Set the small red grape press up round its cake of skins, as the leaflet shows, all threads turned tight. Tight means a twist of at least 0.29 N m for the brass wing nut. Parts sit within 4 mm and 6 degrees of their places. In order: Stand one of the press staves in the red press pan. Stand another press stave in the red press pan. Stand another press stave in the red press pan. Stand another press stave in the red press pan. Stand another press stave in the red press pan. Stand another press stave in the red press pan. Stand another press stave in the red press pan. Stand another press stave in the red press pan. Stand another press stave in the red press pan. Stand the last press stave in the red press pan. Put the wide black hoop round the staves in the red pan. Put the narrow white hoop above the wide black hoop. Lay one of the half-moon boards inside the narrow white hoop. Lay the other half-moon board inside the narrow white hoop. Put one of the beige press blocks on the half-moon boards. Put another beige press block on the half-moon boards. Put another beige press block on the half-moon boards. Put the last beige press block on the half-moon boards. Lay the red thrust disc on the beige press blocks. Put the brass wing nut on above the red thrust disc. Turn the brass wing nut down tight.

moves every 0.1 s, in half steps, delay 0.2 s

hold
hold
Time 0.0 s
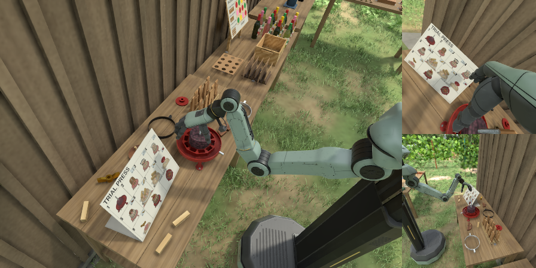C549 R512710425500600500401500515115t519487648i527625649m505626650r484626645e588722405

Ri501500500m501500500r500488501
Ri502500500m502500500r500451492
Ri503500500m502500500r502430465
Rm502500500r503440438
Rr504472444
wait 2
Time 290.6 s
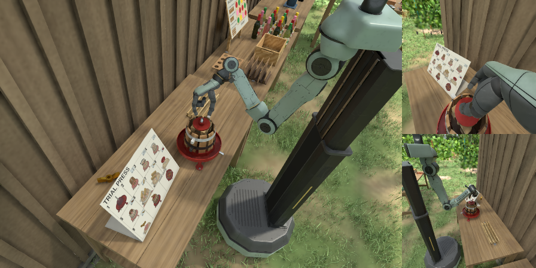C549 R522711465504588453401498488029t520523649i520589650m508553589r487548580e606715460

B500500555
B500500559
B500500561
B500500562
B500500561
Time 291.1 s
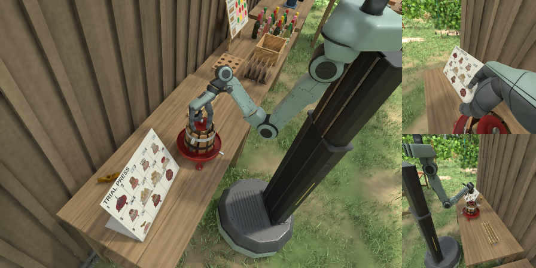C549 R520712442512588454405498470029t520523649i520589650m508553589r487548580e604715453

B500500558
B500500555
B500500549
B500500542
B500500534
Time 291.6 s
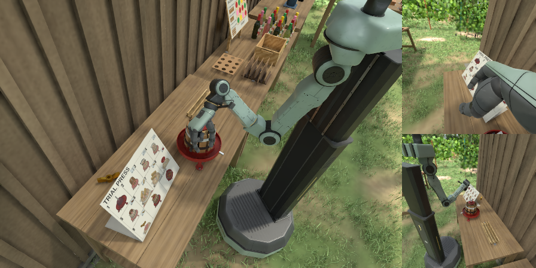C549 R525712411523588459415498447029t520523649i520589650m508553589r487548580e603715441

B500500525
B500500514
R500500504 B501500505
B506500500
R500500500 B514500500
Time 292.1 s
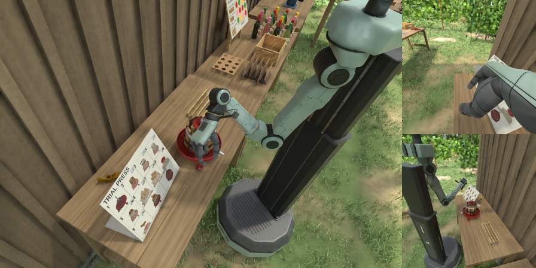C549 R529711399527588462421498439029t520523649i520589650m508553589r487548580e604715438

B524500500
B533500500
B541500500
B548500500
B553500500
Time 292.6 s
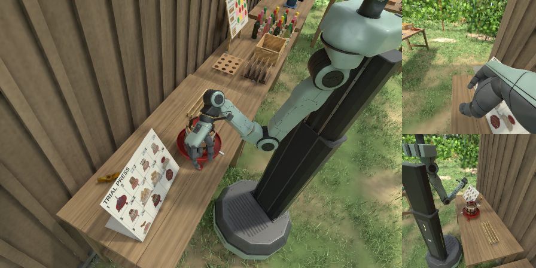C549 R519711393527588461421498439029t520523649i520589650m508553589r487548580e591715430

B556500500
B558500500
B558500501
B557500501
B555500500
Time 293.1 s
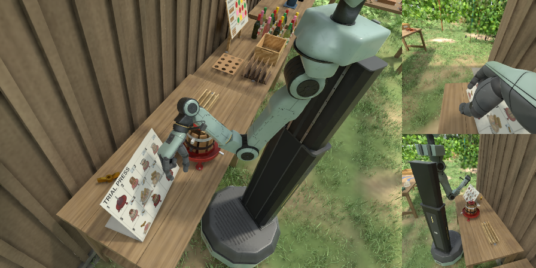C549 R495711379527588461421498439029t520523649i520589650m508553589r487548580e569715418

B551500500
B544500500
B537500501
B529500500
B520500500
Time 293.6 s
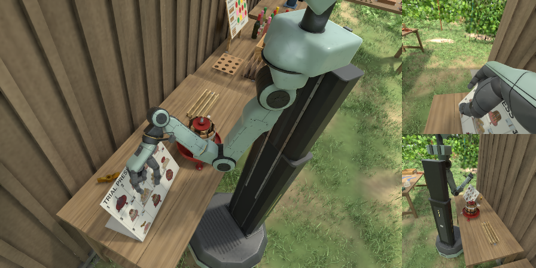C549 R469712364527588462421498439029t520523649i520589650m508553589r487548580e544715403

B510500500
B502500498
B499500493
B500500484
B500500476
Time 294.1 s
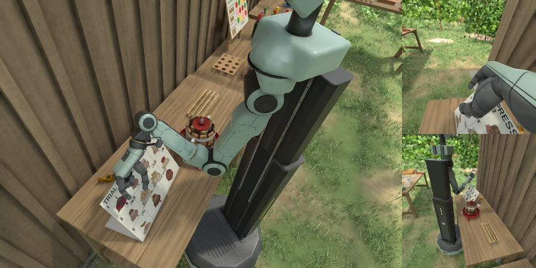C549 R461712360527588462421498439029t520523649i520589650m508553589r487548580e536715399

R496502500 B500500468
R498500502 B500500461
B500500455
B500500450
R500500502 B500500445
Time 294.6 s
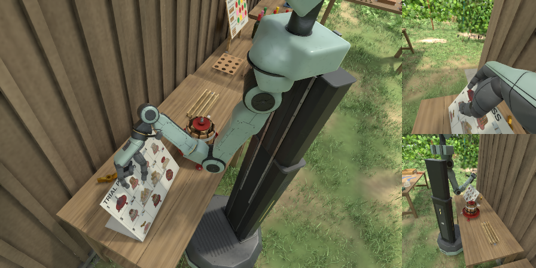C549 R457712372523588459415498447029t520523649i520589650m508553589r487548580e535715403

B500500440
B500500438
B500500436
B500500435
B500500435
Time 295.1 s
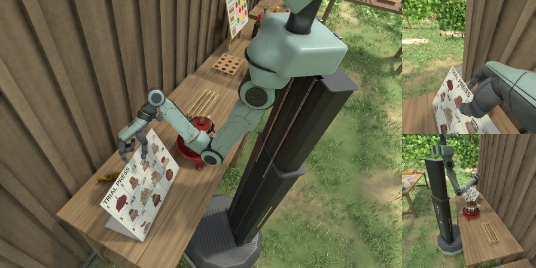C549 R452712400514588455406498467029t520523649i520589650m508553589r487548580e535714412

B500500437
B500500440
B500500443
B500500446
B500500451
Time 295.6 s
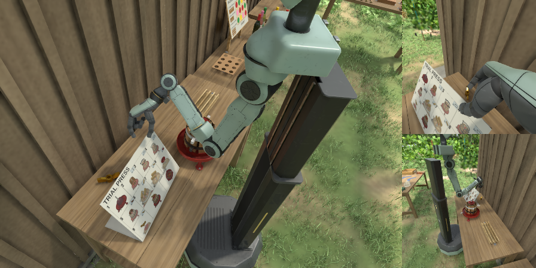C549 R455711431502588453400498491029t520523649i520589650m508553589r487548580e538714423

B500500458
R499500498 B500500465
B500500472
B500500479
B500500487
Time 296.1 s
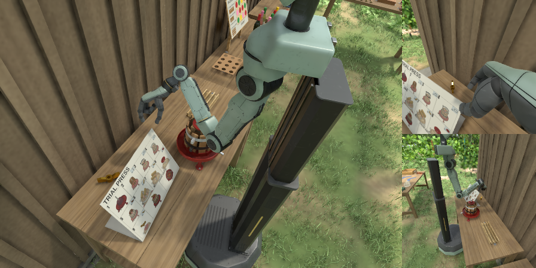C549 R461711453494588453400498509029t520523649i520589650m508553589r487548580e542714430

R500500497
hold
R499500498
hold
hold
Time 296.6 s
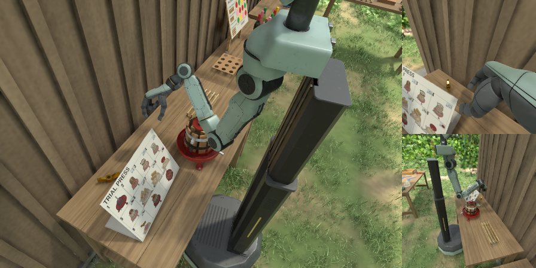C549 R463712457491588453401498514029t520523649i520589650m508553589r487548580e543715431

hold
R488500495504492499500t500499500i500501500
R473502486506482498500
R461510481509474498500
R455516480512468498500
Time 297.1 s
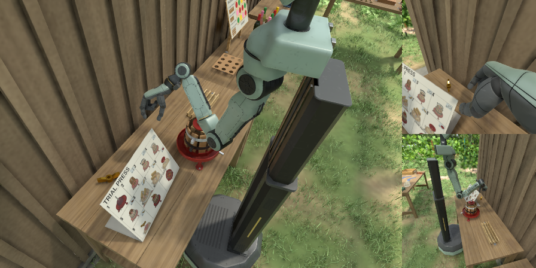C549 R461712456494589455400498509029t520523649i520589650m508553589r487548580e542714431

R454518479513466497500
R457520476514468498500
R460522474514468501500
R461524475513466503500
R464524475511466501500
